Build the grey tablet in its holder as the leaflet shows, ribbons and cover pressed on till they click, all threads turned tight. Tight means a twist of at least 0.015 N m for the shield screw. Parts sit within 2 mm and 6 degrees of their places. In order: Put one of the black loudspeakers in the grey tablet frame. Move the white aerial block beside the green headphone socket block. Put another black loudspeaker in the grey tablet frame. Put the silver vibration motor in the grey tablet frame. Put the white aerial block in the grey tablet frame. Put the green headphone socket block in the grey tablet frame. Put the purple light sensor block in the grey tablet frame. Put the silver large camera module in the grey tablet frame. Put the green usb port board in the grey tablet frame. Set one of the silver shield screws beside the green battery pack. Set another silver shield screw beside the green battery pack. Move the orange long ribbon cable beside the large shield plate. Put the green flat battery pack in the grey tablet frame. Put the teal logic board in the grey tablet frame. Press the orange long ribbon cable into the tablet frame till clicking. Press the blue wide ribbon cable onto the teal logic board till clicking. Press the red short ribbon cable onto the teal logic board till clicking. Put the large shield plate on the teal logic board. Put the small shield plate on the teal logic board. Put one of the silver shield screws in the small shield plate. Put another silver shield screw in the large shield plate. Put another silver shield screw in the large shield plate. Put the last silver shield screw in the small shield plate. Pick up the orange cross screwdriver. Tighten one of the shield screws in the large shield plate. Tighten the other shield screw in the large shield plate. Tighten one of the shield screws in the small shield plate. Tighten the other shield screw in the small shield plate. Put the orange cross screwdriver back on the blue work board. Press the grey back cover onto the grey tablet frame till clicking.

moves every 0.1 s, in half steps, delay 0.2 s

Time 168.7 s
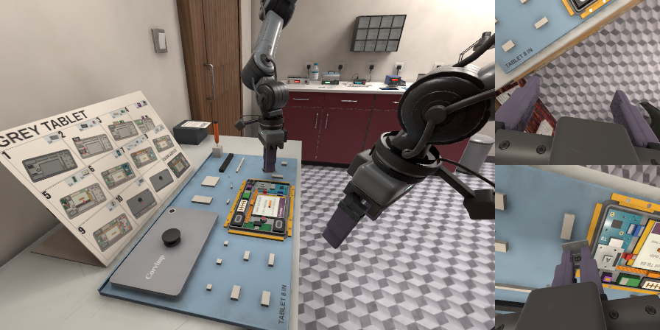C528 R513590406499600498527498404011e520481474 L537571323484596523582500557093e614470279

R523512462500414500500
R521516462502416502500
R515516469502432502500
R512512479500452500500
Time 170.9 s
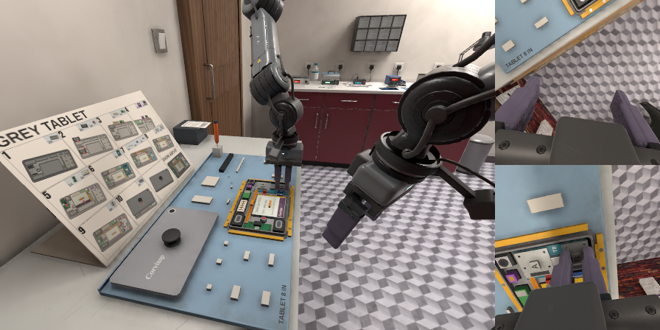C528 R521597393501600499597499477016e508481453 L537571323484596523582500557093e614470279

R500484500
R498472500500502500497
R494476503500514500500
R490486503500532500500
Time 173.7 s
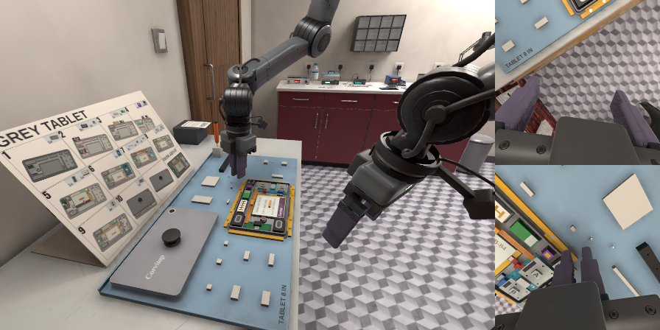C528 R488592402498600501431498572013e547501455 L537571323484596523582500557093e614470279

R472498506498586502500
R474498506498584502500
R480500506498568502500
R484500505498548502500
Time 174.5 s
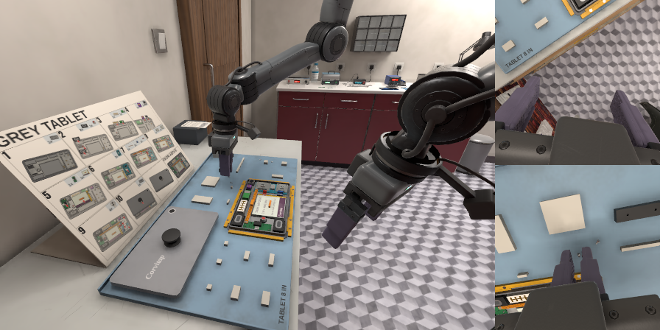C528 R480591404497600501522500597013e555504443 L537571323484596523582500557093e614470279

R498502500
R500512498500498502500
R500522498500496502500
R500530500
R500532500500496500500
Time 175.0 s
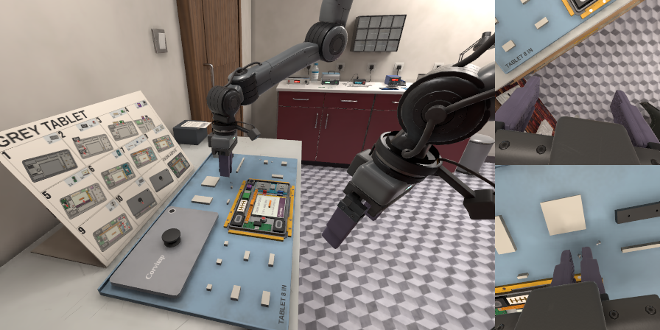C528 R480593404497600501522500598013e554504444 L537571323484596523582500557093e614470279

R500524500
R500514500
R500506500
hold
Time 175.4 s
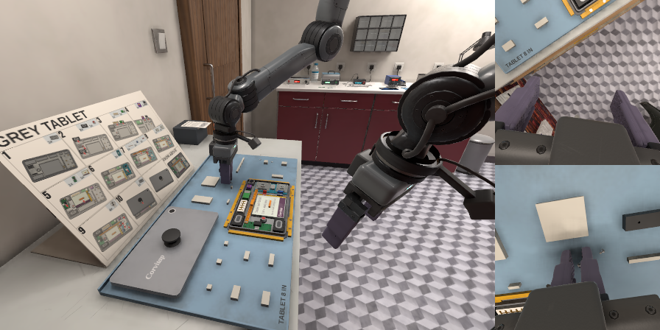C528 R479599404496600501519500598013e551504443 L537571323484596523582500557093e614470279

hold
R500500500500500500497
hold
hold
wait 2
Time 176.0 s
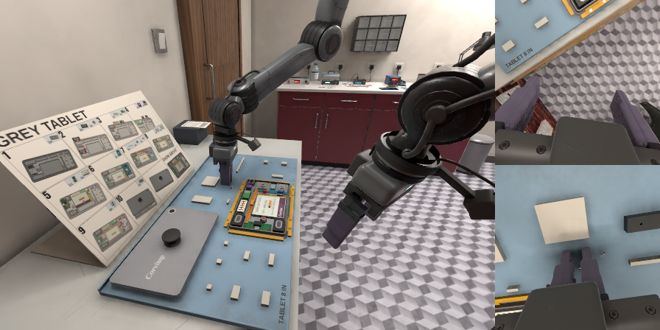C528 R479600404496600501519500598013e551503443 L537571323484596523582500557093e614470279

R500500500500500500497
hold
R500500500500500500497
hold
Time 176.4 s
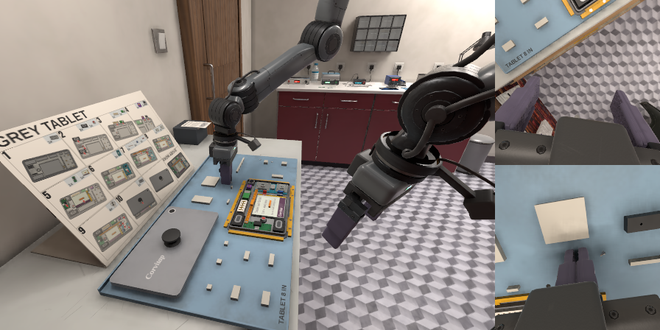C528 R479600404496600501519500598005e551503443 L537571323484596523582500557093e614470279

hold
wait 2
R502484500500500500509
R502470500500500502500
R504472500503502510500
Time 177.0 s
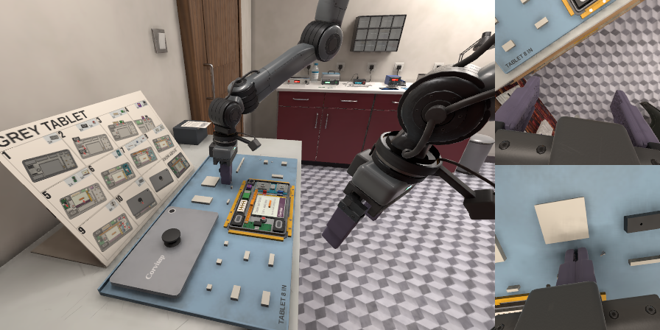C528 R479599404496600501519500598004e551503443 L537571323484596523582500557093e614470279

R506482499504502520500
R514492497507502534500
R520496494510502545500e509486576
R524498494510502549500e491484561
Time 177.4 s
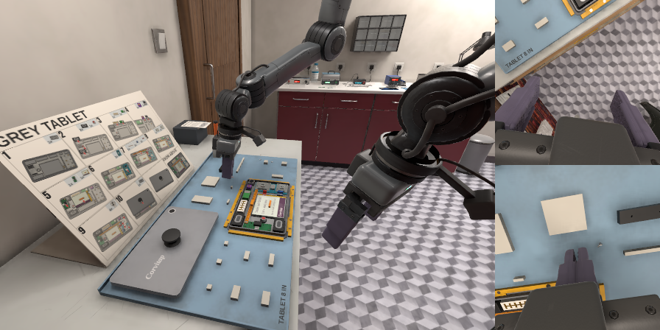C528 R480594404485599503520500598004e555504448 L537571323484596523582500557093e614470279

R526504496508502547500
R520506498508502543500
R512504499506500528500
R502500498503500510509
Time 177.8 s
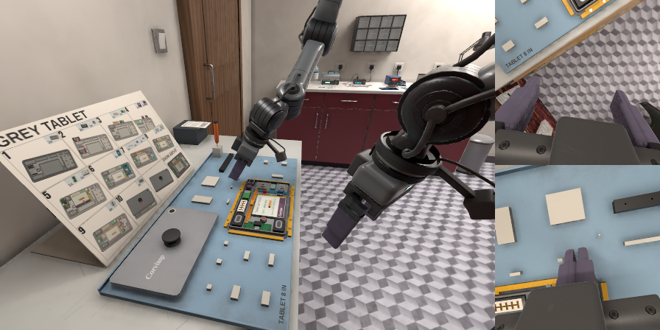C528 R486594403452587510522500598004e554501461 L537571323484596523582500557093e614470279

hold
hold
hold
hold
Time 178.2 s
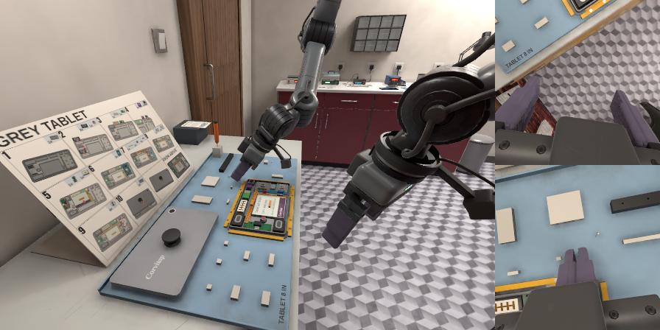C528 R486594403445583512522500598004e553501459 L537571323484596523582500557093e614470279

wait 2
R502510500
R504516500500500502500
R506510497
R506502497
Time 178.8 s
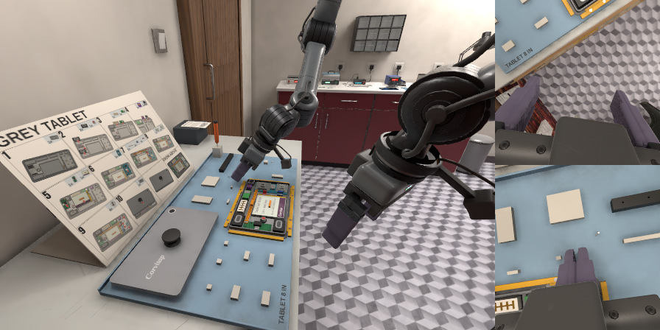C528 R486595403446583512522500598005e553501459 L537571323484596523582500557093e614470279

R504498498
R506498499
hold
R504498500
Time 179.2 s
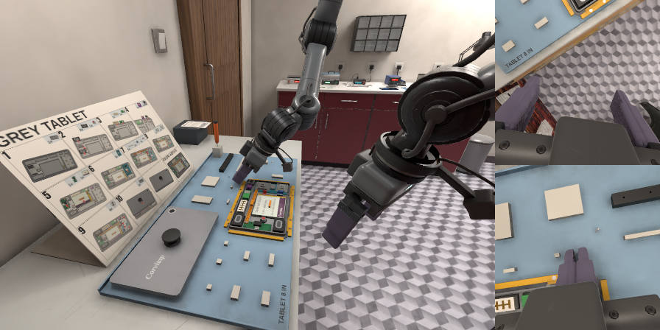C528 R487596402445582512522500598005e553501458 L537571323484596523582500557093e614470279

R500486500
R500476500500498500500
R516484497500486498500
R537494491498472496500
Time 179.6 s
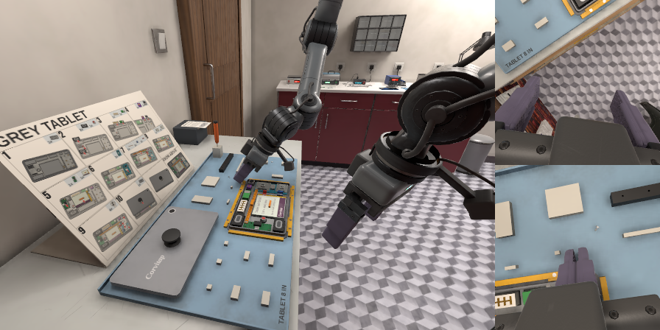C528 R488595402445582512522500598005e554501459 L537571323484596523582500557093e614470279

R561498487498456498500e509480555
R579498483498442500500e506474564
R585498480498436504500e507472560
R588498478497438508500e506476550
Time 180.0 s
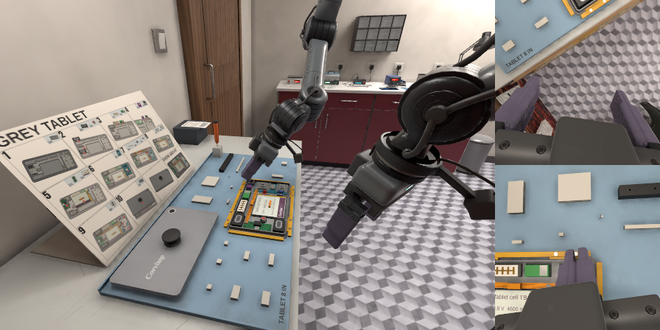C528 R496592400445583500502501600005e555498467 L537571323484596523582500557093e614470279

R582500479497446510500
R569502484497456510500
R545506490499474506500
R524510496500490502500
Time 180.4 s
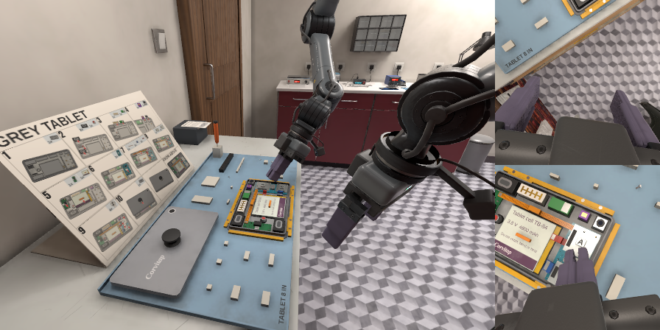C528 R515592396446580474457501590005e557493478 L537571323484596523582500557093e614470279

R510506497
hold
R500502500500500500500
hold
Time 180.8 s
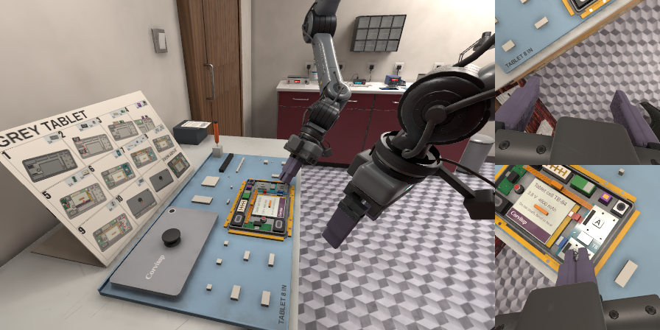C528 R522593394448578467446500584005e558493479 L537571323484596523582500557093e614470279

R500500500500500500505
R500504500505500491500
R500506500509500485500
hold
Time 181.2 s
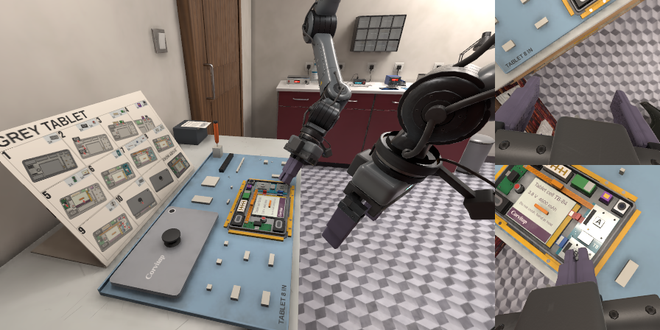C528 R522594394448578467446500584005e558493478 L537571323484596523582500557093e614470279

hold
hold
hold
hold
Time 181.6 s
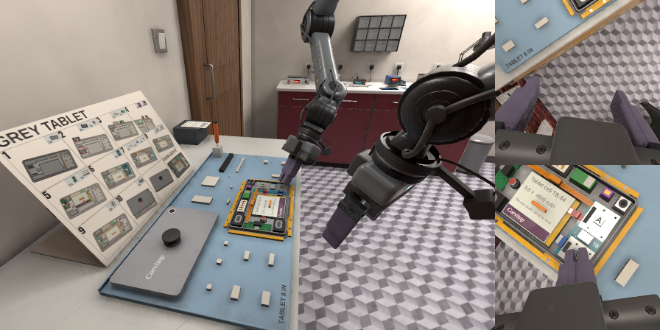C528 R522594394453583470446500584004e557493479 L537571323484596523582500557093e614470279

R500502500
hold
hold
hold
R500502500
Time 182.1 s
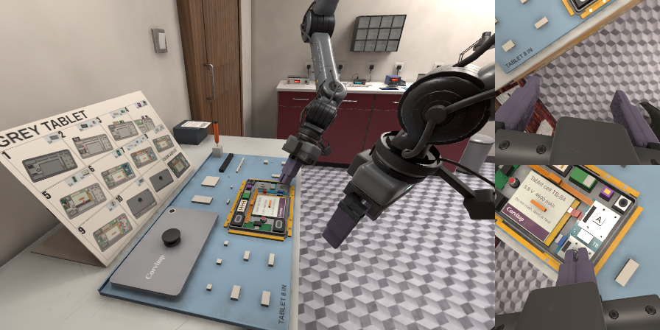C528 R522595394453583470446500584004e557493479 L537571323484596523582500557093e614470279

R500506500
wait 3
R500502498
R500502498500500500510
R500502498500500498505
hold
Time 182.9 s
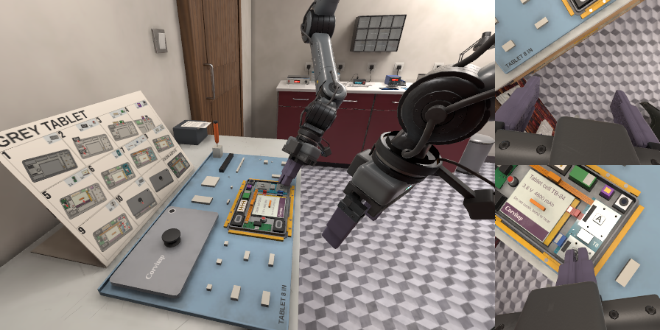C528 R522595394453583470446500584004e557493478 L537571323484596523582500557093e614470279

R500502500500500500500
R500502500
hold
hold
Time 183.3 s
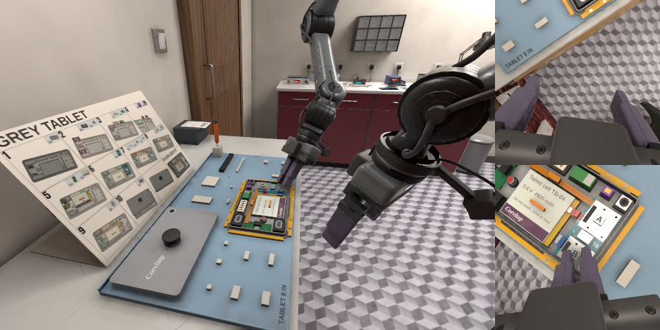C528 R521595394453583470446501584014e557493478 L537571323484596523582500557093e614470279

hold
hold
R507488505
R511476509500502498504
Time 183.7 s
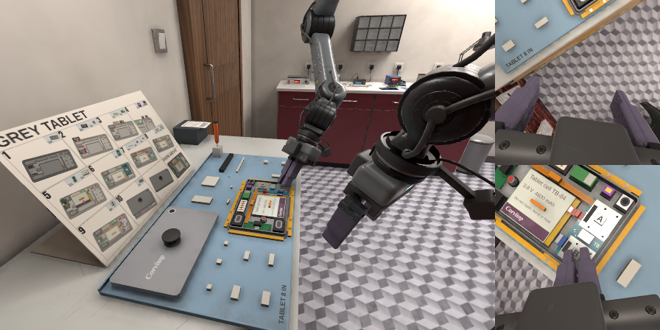C528 R522596394453583470446501584008e557493478 L537571323484596523582500557093e614470279

R495480514497514490500
R469490517492530483500e491490513
R444496523487550469500
R427500533486568459500
